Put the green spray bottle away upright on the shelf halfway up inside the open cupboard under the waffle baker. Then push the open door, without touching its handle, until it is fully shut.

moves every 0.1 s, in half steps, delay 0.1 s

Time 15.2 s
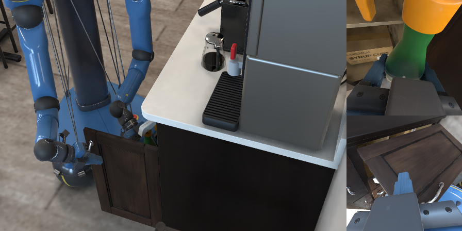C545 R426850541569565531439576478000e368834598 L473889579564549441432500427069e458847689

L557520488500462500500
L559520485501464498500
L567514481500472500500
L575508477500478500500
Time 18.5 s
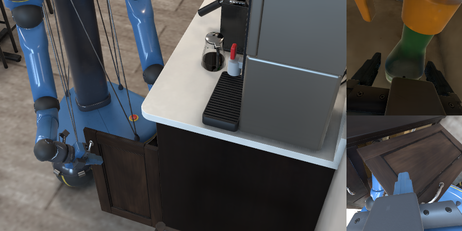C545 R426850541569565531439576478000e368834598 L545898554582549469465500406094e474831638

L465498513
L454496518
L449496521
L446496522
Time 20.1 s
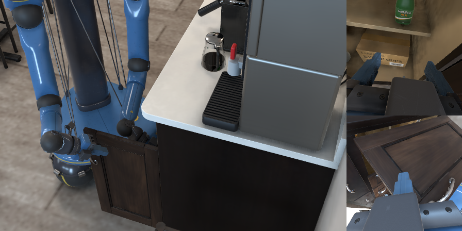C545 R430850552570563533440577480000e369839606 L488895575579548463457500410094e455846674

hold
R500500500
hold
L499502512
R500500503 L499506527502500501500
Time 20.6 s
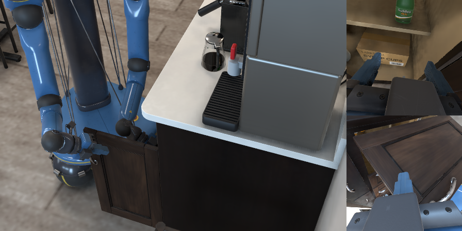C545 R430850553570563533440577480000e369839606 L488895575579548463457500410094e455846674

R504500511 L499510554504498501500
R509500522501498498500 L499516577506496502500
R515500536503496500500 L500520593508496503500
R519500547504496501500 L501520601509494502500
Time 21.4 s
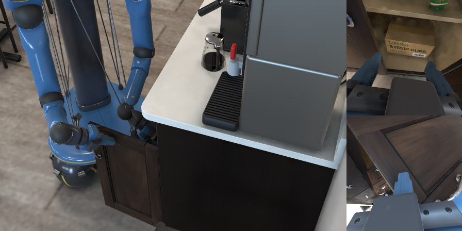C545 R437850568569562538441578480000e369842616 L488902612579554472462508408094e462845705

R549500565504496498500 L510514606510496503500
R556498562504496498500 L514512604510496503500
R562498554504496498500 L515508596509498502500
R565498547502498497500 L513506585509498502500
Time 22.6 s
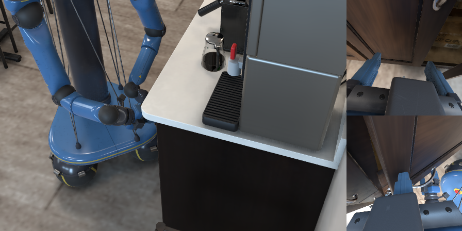C545 R480850593572555542446582484000e383841621 L492905648578559481465518408094e472837726

R550500493498504499500
R542500491498504496500
R532500491
R523498493498502499500
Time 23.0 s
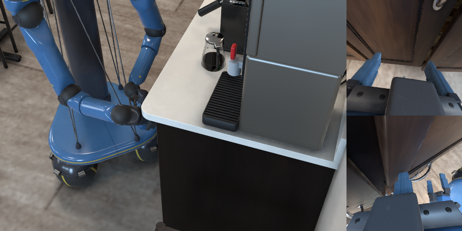C545 R490850592574554540447583485000e388838618 L492905648578559481465518408094e472837726

R512498497
hold
hold
R504500498
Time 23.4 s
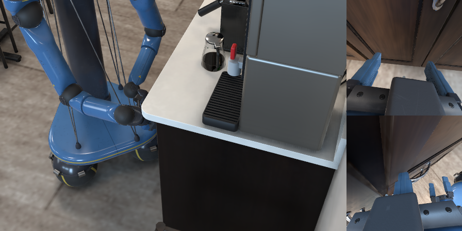C545 R492850591574554539447583485000e389838618 L492905648578559481465518408094e472837726

hold
R500500497 L500500500
R491500498
R472500497500502500511
R450500497
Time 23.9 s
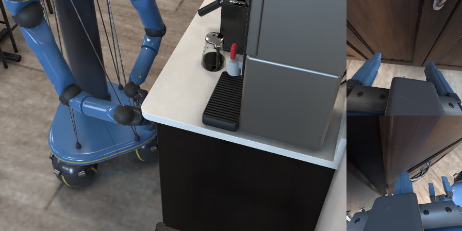C545 R489850591574554539447583485000e387839619 L492906648578559481465518408094e472837726

R432498496500500500540
R420500497500500500540
R417500497500500500540 L502500501
R421500498500498500540
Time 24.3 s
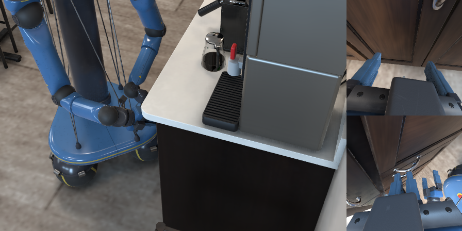C545 R473850590575554538447583485026e377843623 L492906648578559481465518408094e472837726

R438500498500498500540
R458500499500500500540
R477500500502500501539
hold
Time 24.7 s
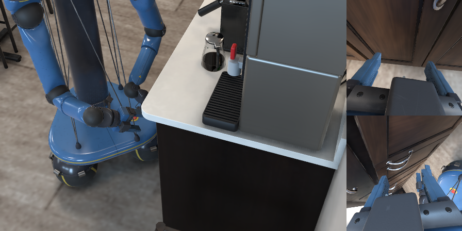C545 R463850589575554538447583485084e372844626 L492906648578559481465518408094e472837726

hold
hold
hold
hold
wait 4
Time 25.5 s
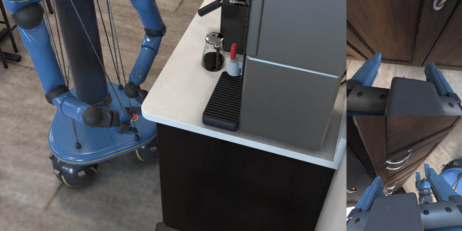C545 R463850590574554539447583485094e372844626 L492906648578559481465518408094e472837726

hold
hold
hold
hold
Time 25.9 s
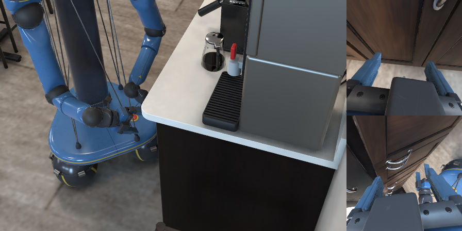C545 R463850590574554539447583485094e372844626 L492906648578559481465518408094e472837726

hold
hold
hold
hold
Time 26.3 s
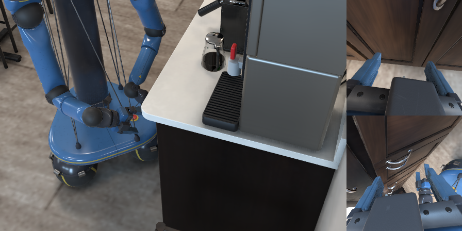C545 R463850590574554539447583485094e372844626 L492906648578559481465518408094e472837726

done
